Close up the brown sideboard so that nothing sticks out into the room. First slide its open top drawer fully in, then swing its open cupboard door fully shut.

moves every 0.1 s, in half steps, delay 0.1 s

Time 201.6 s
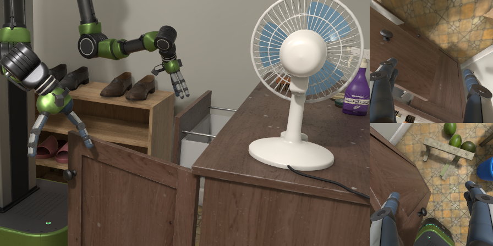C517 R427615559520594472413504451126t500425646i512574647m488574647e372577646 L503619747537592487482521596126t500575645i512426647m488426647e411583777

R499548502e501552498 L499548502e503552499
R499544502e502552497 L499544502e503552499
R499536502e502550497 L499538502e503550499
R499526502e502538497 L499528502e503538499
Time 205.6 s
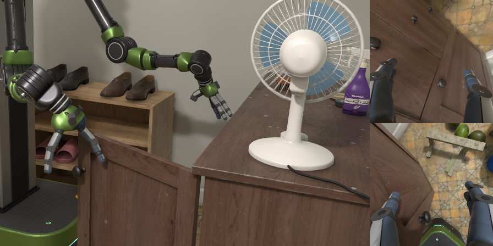C517 R436628574522594474410509457126t500426646i512574647m488574647e371593658 L541634735552584482486529595126t500575645i512426647m488425646e437582766

R581508592508512491500 L415506526
R590508588509512489500t500498499 L424506523
R597506580509512489500 L443504518
R601506573509512489500 L468502511
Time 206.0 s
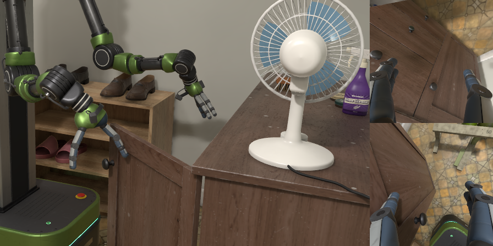C517 R451630589525594476408516464126t500425645i512574647m488574647e371595665 L528635739552584482486529595126t500575645i512426647m488426646e425589771

R605506566509514489500 L487500506
R611506560509514489500
R613506553509512489500t500500501
R616506547511512490500
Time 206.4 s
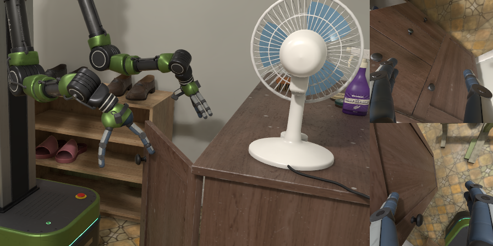C517 R470631600529593479407523473126t500424645i512574647m488574647e376594666 L527635740551584482486529595126t500575645i512426647m488426646e423590772

R618504537510512492500
R621504532510514492500
R621502523508514491500t500500499
R621502515507514492500
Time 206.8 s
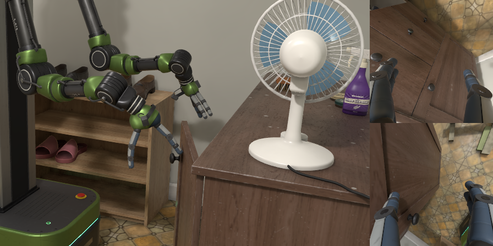C517 R488632605531593482406528480126t500425646i512574647m488574647e383592663 L527635740551584482486529595126t500575645i512426647m488426646e423590772

R613502506506512494500
R599500500504512493500
R581500497503510495500
R561498494502508497500
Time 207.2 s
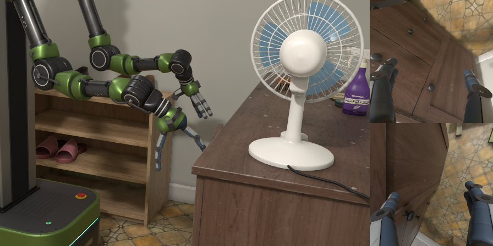C517 R509633605533593483406532490126t500425645i512574647m488574647e399585658 L527635740551584482486529595126t500575645i512426647m488426646e423590772

R540498496
R520498498501502498500
hold
hold
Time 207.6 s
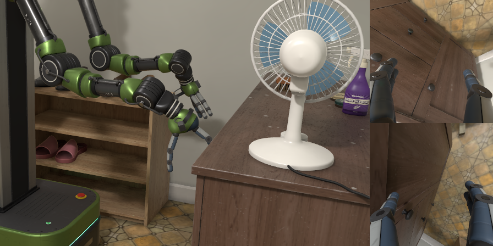C517 R514633605533593483406532492126t500425645i512574647m488574647e404582656 L527635740551584482486529595126t500575645i512426647m488426646e423590772

hold
R466500510
R435502520
R401506530
R387504534498500499500
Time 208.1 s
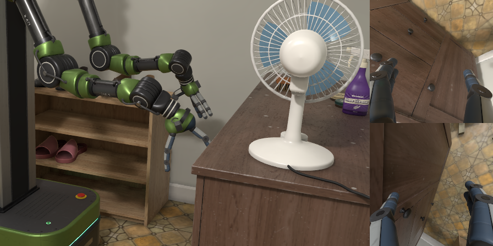C517 R508633606534593483406533492126t500425645i512574647m488574647e396587660 L527635740551584482486529595126t500575645i512426647m488426646e423590772

R384506536497502501500
R389508535
R406506530
R424504523
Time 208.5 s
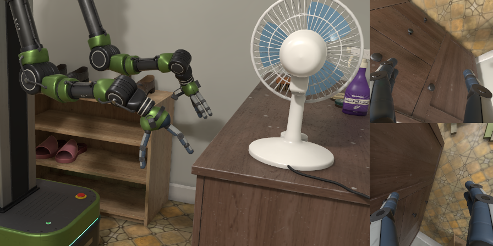C517 R489635612534592482406533492126t500425645i512574647m488574647e379594669 L527635740551584482486529595126t500575645i512426647m488426646e423590772

R454502515
hold
hold
hold
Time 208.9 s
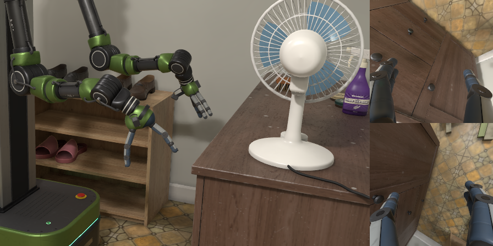C517 R482635615534592482406533492126t500425645i512574647m488574647e375595672 L527635740551584482486529595126t500575645i512426647m488426646e423590772

R497498501
hold
hold
hold
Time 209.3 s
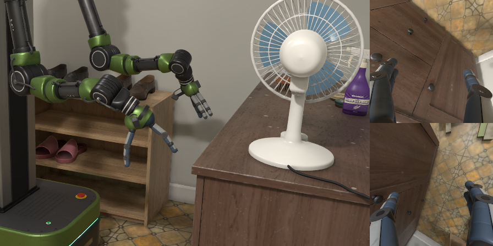C517 R481635615533593482406532492126t500425645i512574647m488574647e375595672 L527635740551584482486529595126t500575645i512426647m488426646e423590772

hold
hold
hold
hold
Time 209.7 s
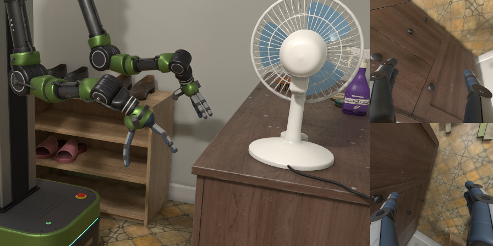C517 R481635615533593482406532492126t500425645i512574647m488574647e375595672 L527635740551584482486529595126t500575645i512426647m488426646e423590772

done
